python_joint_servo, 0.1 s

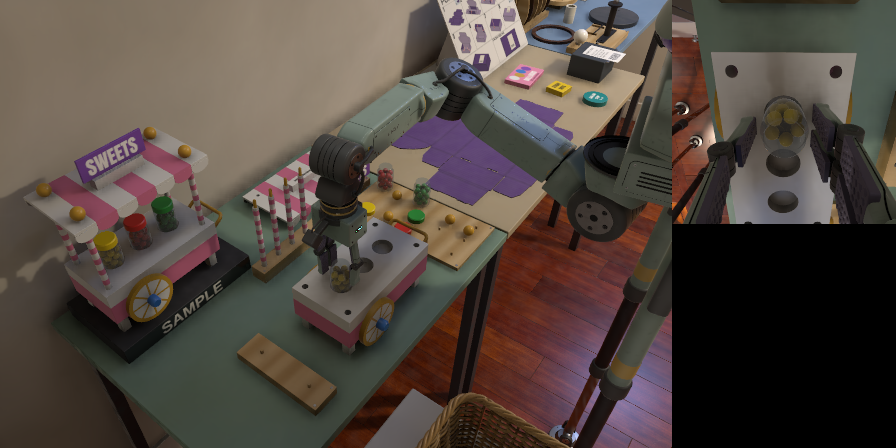R joints 14 111 -83 98 -69 94 6, 621 306 159, 0 0 -100, 98 -17 0, 51. Torso joints 600. Base. Camera 237 963 936, 38 -65 -66, -87 -49 -3
arm.servo_j([0.250, 1.930, -1.450, 1.708, -1.200, 1.635, 0.097])
arm.gripper.move(0.051)
torso.move(0.600)
base.move(0.000, 0.000, 0.000)

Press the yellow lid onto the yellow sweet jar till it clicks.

arm.servo_j([0.249, 1.951, -1.429, 1.689, -1.178, 1.658, 0.089])
